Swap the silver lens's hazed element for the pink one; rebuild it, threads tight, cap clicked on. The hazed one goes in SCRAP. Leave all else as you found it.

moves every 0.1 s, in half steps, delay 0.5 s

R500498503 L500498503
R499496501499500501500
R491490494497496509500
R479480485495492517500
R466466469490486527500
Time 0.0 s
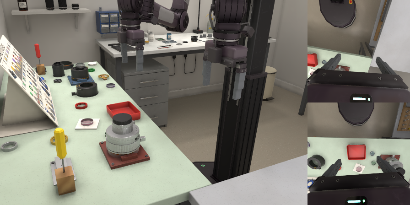C524 R480570489500600500550500414110e525539564 L546570428500600500550500414110e613473418

R458452457488480536500
R454436444485474544500
R458424434481466551500
R469418425480458555500
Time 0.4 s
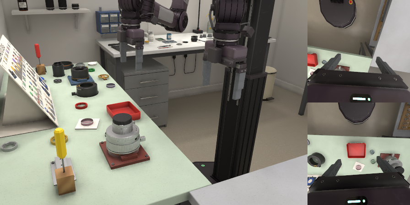C524 R479569487495600499552501415110e524539564 L546570428500600500550500414110e613473418

R486418422480452555500
R506424425482444553500e421454515
R527442435488438550500e415444521
R543470453496434544500e417438528
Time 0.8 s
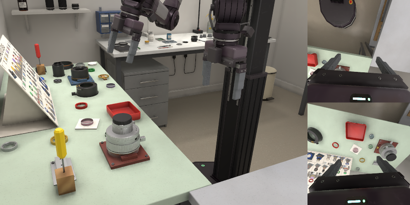C524 R469557476468594486565511424110e515536565 L546570428500600500550500414110e613473418

R552502478505432535500e423430534
R552536509515434528500e428424539
R543566545524438518500e436420543
R529588582535444507500e444416546
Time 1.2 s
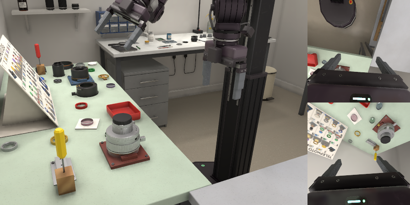C524 R468540458444570456581533451110e498528569 L546570428500600500550500414110e613473418

R513600616542454499500e455416549
R496600644548466494500e465418550
R487592666551478488500e475422548
R483576678552488484500e482428550
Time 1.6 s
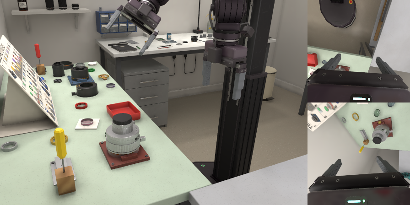C524 R479544456456561434583556497110e480512576 L546570428500600500550500414110e613473418

R484558680551496482500e489436545
R488542673546502481500e495444542
R492528657541508481500e499454538
R499514636534510483500e502460533
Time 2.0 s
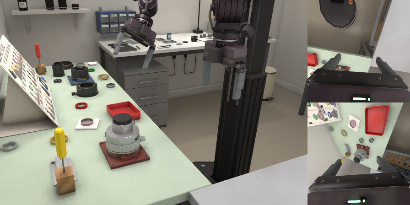C524 R480565483476582447578548540110e470494588 L546570429500600500550500414110e613473418

R503506612528508485500e503470525
R507502582522508488500e502482516
R505500552514506491500e500486508
R503500525
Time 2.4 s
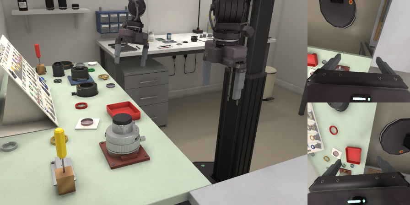C524 R476577521490597479582520554110e467480600 L546570429500600500550500414110e613473418

R502498507503500500500
hold
hold
hold
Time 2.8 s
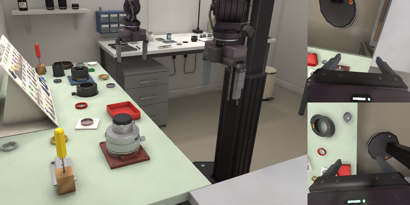C524 R477579542499600498586502550110e468473607 L546570429500600500550500414110e613472418

hold
hold
R501498504
R503498506
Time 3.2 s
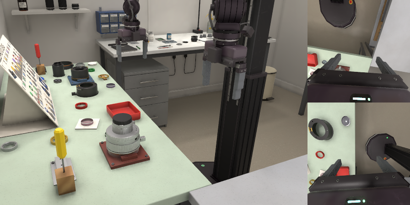C524 R477578544500600500586500550110e468472607 L546570429500600500550500414110e613473418

hold
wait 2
L490502519500522500500
L476506536500548500500
L464510551500570500500
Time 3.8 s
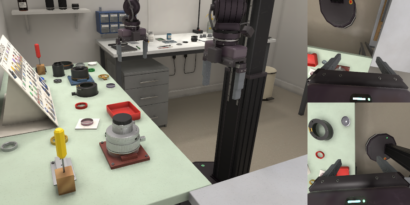C524 R477578544500600500586500550110e468472608 L546570429500600500550500414110e613473418

L457512564499584501500
L453514571499594501500e415506498
L451514573500598500500e405502503
L449514573500598500500
L450514571500598500500
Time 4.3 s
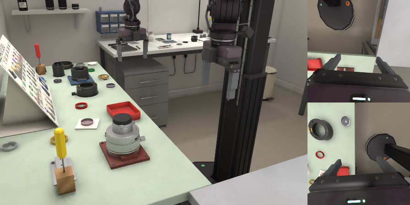C524 R477578544500600500586500550110e468472608 L543570432500600500534500406110e610473417

L451514570500598500500
L453514571500596500500e410506527
L454514570500594500500e410498532
L456512563501588501500
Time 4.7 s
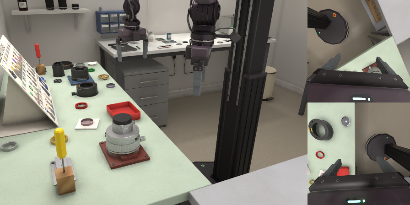C524 R477578544500600500586500550110e468472608 L532574447500600500465500406110e592475416

L464510551501574501500
L472508543499558501500
L481506531499542501500
L489504520501528501500
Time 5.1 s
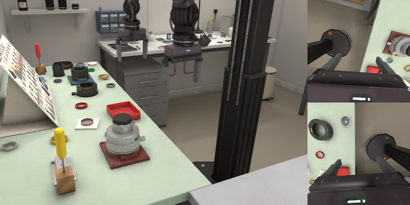C524 R477578545500600500586500550110e468472608 L521577462501600500410500456110e572477421

L494500509501514501500
L500498503500504500500
L503498500
hold
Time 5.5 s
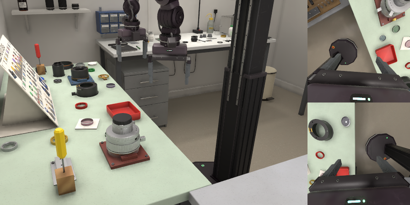C524 R477578545500600500586500550110e468472608 L512580475500600499401500513110e558477428

hold
hold
hold
L506498500
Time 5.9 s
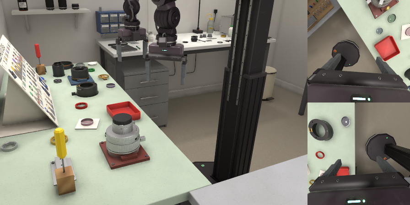C524 R477578545500600500586500550110e468472608 L510581477500600500404500526110e555477430

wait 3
B502502499
B508507498
B516514495
B525520492
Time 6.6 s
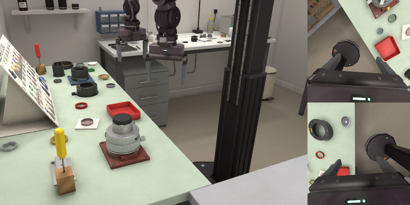C524 R477578545500600500586500550110e468472608 L510581477500600500403500526110e555477429

B532526490
B538531489
B541535487
B543536486
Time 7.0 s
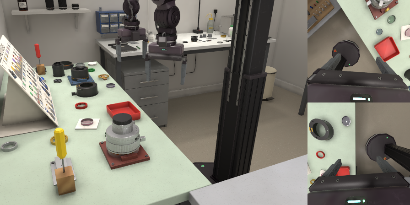C524 R476578543500600500587500550110e468472606 L509580476500600499404500526110e554477428

B544536486
B542534487
B539532488
B534528489
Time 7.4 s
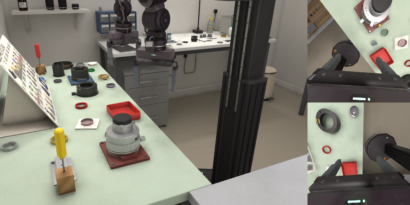C524 R469578527500600500588500547110e463472593 L500581459500600500404500529110e544477412

B528523491
B521517494
B513511496
hold
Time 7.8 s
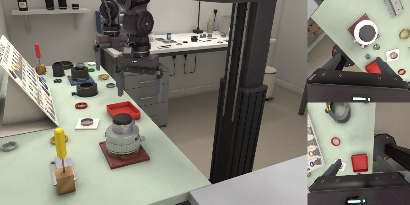C524 R459578509500600500590500543110e457472575 L487581439500600500406500534110e530477391

hold
hold
hold
hold
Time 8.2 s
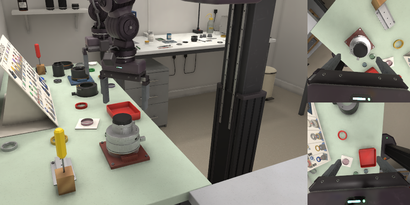C524 R453578498500600500591500541110e451472563 L479581427500600500407500536110e519477376

hold
hold
hold
hold
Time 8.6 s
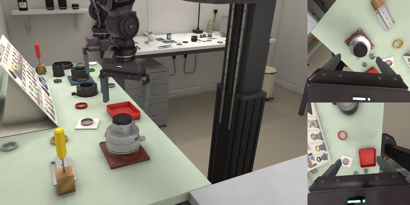C524 R454578499500600500591500541110e451472562 L480580428500600500407500536110e518477375

hold
L500518497
L495538493
L495556493
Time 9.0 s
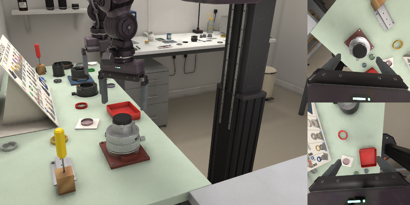C524 R453578498500600500591500541110e451472562 L479581427500600500407500536110e518477375

L497564495
L501558498
L503546500
L503534500
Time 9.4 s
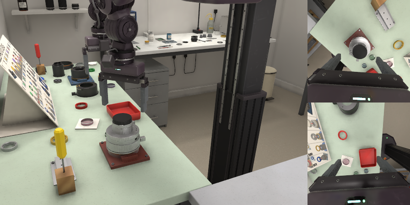C524 R453578498500600500591500541110e451472562 L479584427500600500407500536110e518478376

L503524500
hold
L501502498
hold
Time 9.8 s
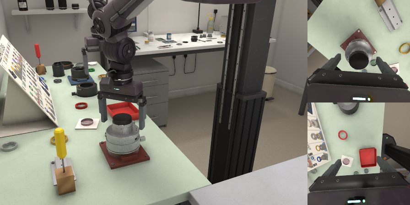C524 R453578498500600500591500541110e451472562 L478597426500600500407500536110e517485378

L503498500500500500470
hold
hold
hold
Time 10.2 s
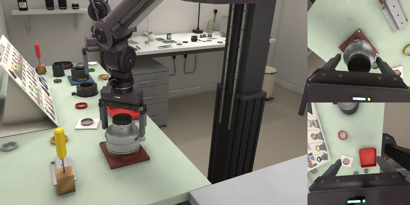C524 R453578498500600500591500541110e451472562 L478601426500600500407500536110e516488380

hold
hold
hold
hold
L503492500
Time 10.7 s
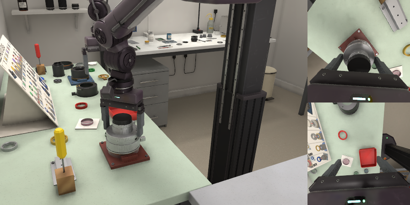C524 R453578498500600500591500541110e451472562 L478601426500600500407500536096e516488380

L503482500
L503466500
L503452500e500468490
L503442500
L504440498
L517450491
L530464481
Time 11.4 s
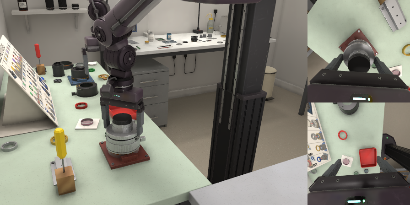C524 R453578498500600500591500541110e451472562 L478599426500600500407500536096e517487379

L548482469
L563494458
L578500449
L584500444e581486455
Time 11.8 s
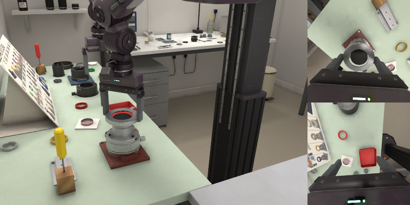C524 R453578498500600500591500541110e451472562 L478588426500600500407500536096e518480376

L582502447
L573508453
L558528462
L542548472
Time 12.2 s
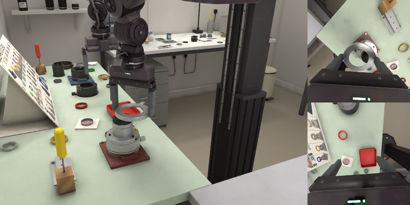C524 R453578498500600500591500541110e451472562 L488583420500600500407500536096e527477369

L524568486
L508582496e491548508
L502586501
L502582501
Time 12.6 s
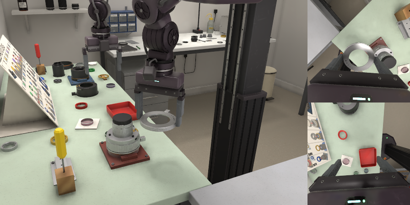C524 R453578498500600500591500541110e451472562 L505584408500600500407500536096e546475360

L502568501
L503554502
L503538502
L502524501
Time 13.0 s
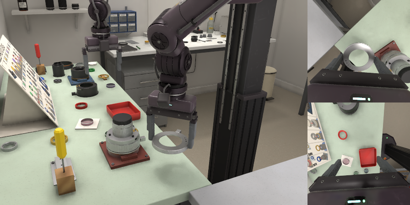C524 R453578498500600500591500541110e451472562 L511599404500600500407500536096e550482360

L502510501
hold
hold
hold
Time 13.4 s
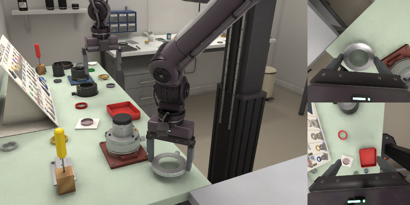C524 R453578498500600500591500541110e451472562 L511615404500600500407500536096e546492364

L500500500500500500514
hold
hold
hold
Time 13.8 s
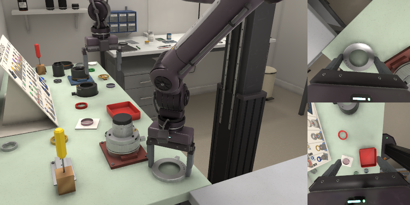C524 R453578498500600500591500541110e451472562 L511618404500600500407500536096e545493364

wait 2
L503486502
L503464502
L497444498500502500500
L485428496500506500500e505458487
L466426491500510500460e493460492
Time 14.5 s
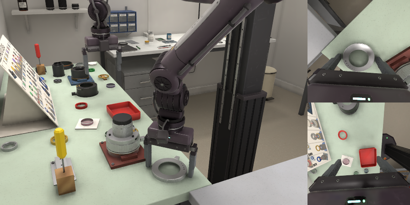C524 R453578498500600500591500541110e451472562 L511618404500600500407500536110e545494365

L443434486500512500460e477466500
L422438482500514500460e462468506
L408432478500516500500
L402430476500518500460
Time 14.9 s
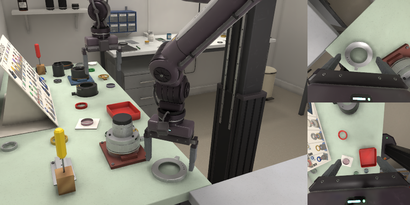C524 R453578498500600500591500541110e451472562 L511611404500600500407500537110e547490363

L402428476500518500468
L403432475500518500500
L401438473500518500500
L403452475500516500500e433478537
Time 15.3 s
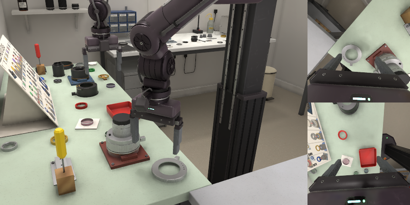C524 R453578498500600500591500541110e451472562 L498596401500600500411500545097e543481362

L410472478500514500500e431486542
L421486481499512502500
L436494485499510502500
L453498486499508502500
